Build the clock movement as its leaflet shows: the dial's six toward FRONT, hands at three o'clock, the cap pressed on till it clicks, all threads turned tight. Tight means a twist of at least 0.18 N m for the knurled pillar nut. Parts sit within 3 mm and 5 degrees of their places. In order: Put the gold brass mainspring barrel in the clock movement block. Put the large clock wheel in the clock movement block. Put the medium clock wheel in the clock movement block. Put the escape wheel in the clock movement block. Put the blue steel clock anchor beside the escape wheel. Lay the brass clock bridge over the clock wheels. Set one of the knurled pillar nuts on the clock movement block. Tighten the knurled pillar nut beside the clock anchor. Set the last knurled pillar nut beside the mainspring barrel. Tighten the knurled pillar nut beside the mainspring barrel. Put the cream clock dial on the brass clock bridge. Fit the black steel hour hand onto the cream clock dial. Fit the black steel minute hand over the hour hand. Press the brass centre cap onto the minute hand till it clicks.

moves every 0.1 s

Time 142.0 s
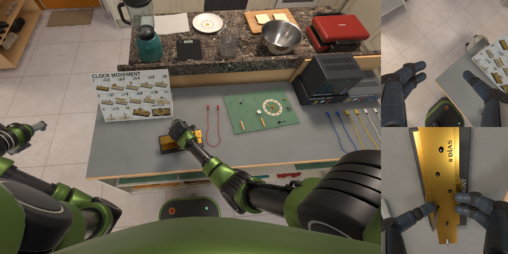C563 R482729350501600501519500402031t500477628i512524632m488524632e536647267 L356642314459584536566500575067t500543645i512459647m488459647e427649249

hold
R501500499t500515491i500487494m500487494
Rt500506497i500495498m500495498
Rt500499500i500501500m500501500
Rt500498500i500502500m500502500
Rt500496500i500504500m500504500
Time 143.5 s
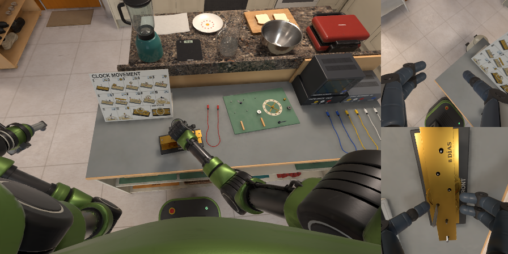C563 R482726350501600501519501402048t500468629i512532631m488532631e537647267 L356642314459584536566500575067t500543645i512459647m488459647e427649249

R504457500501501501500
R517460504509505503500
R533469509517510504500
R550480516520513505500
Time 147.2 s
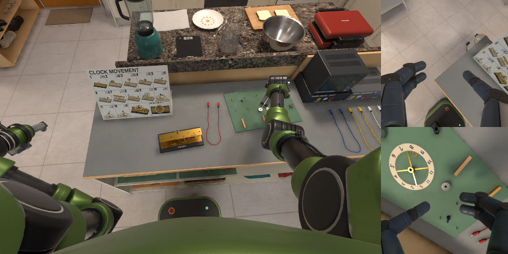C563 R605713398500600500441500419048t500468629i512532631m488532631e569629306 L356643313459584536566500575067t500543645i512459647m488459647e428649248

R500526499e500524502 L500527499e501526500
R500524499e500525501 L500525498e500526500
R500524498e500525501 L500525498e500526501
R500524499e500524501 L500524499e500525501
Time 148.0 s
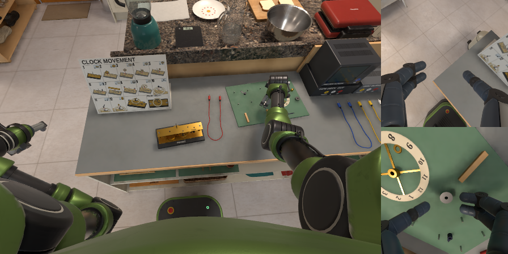C563 R604712398500600500442500419048t500468629i512532631m488532631e568629305 L356642313459584536566500575067t500543645i512459647m488459647e427649248

hold
hold
hold
hold
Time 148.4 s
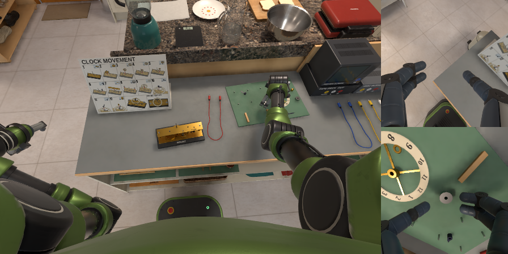C563 R605712398500600500441500419048t500468629i512532631m488532631e568629305 L356642313459584536566500575067t500543645i512459647m488459647e427649249

R499503498t500505500i500495500m500495500
R499507498
R499512498i500495500
R500514499i500499500
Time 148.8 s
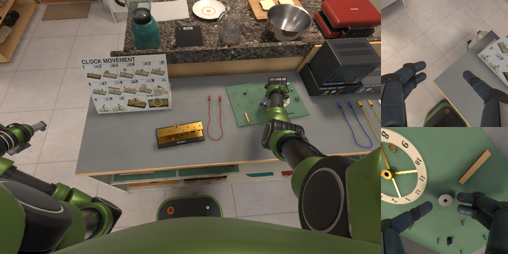C563 R604715398500600500441500419039t500472629i512528631m488528631e568629306 L356642313459584536566500575067t500543645i512459647m488459647e427649249

R500512499t500504499i500497499m500497499
R499509498t500501500i500499500m500499500
R500505498t500504499i500497499m500497499
Rt500499500i500499500m500499500
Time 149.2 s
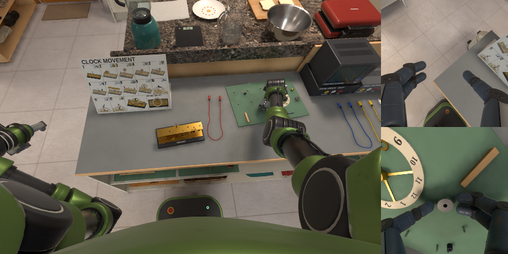C563 R604718398500600500442500419034t500475629i512526630m488526630e569627308 L356642313459584536566500575067t500543645i512459647m488459647e427649248

R500500499
Rt500498501
hold
Rt500503500i500496500m500496500
Rt500505500m500495500
Ri500496500
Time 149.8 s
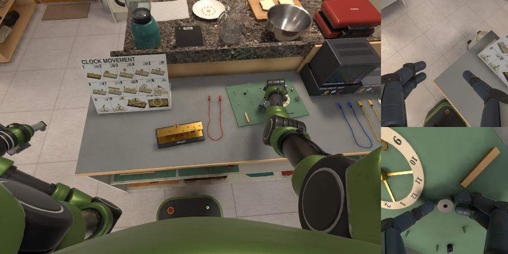C563 R604718398500600500441500419032t500475629i512524630m488524630e569627308 L356642313459584536566500575067t500543645i512459647m488459647e427649248

Rt500505500i500496500m500495500
Rt500505500i500496500m500495500
Rt500505500i500496500
Rt500505500i500496500m500495500
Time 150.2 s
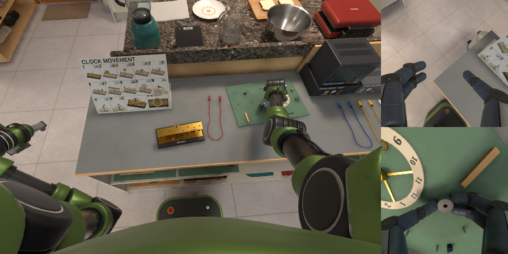C563 R604718398500600500441500419020t500481629i512519630m488518630e569627308 L356642313459584536566500575067t500543645i512459647m488459647e427649248

Rt500505500i500496500m500495500
Rt500501500i500500501m500500501
Rt500502498i500499499m500499499
Rt500505496i500497498m500497497
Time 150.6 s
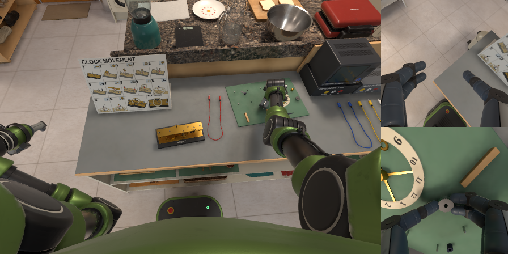C563 R604718398500600500441500419018t500483630i512518631m488517631e569627308 L356642313459584536566500575067t500543645i512459647m488459647e427649249

Rt500507496i500495497m500495497
Rt500506497
R500498499i500495498m500495498
hold
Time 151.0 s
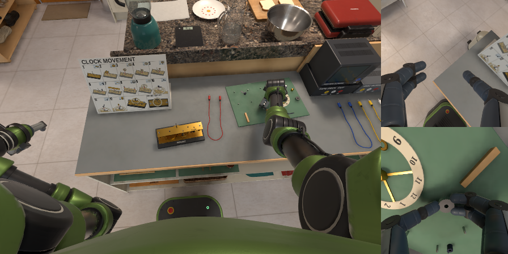C563 R604718398500600500441500419015t500484628i512517630m488516630e569627308 L356642313459584536566500575067t500543645i512459647m488459647e427649248

R500497499
R500496499
R500495499
R500494498
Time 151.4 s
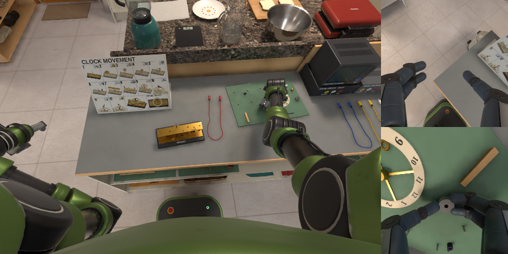C563 R604718398500600500441500419015t500484628i512517630m488516630e569627308 L356642313459584536566500575067t500543645i512459647m488459647e427649248

R500493498
R500492499
R500491499
R500490499
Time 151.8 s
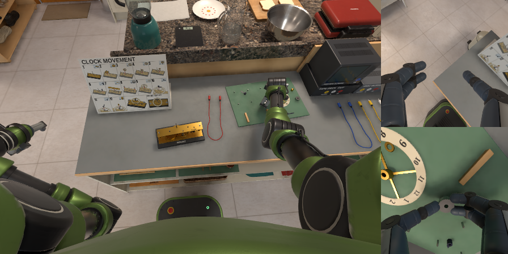C563 R604715398500600500441500419015t500484628i512517630m488516630e569628306 L356642313459584536566500575067t500543645i512459647m488459647e427649248

R500489499
R500490499
R500491499
hold
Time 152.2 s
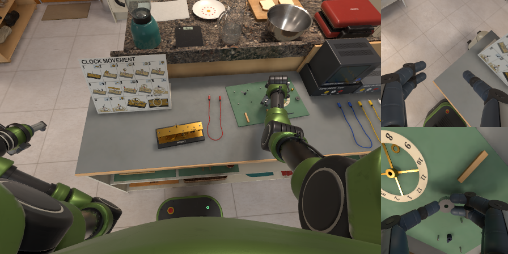C563 R604712398500600500442500419015t500484628i512517630m488516630e568630305 L356642313459584536566500575067t500543645i512459647m488459647e427649248

hold
R500498499
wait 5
R499499499
hold
hold
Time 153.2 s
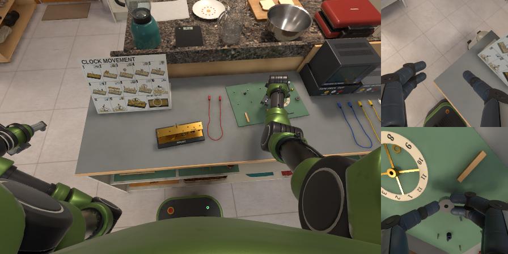C563 R604711398500600500441500419015t500484628i512517630m488516630e568630305 L356642313459584536566500575067t500543645i512459647m488459647e427649248

hold
L500499499
R500495499e500495501 L500495499e500496500
R500487499e500488501 L500488499e500489500
R500478499e500480501 L500479499e499481501
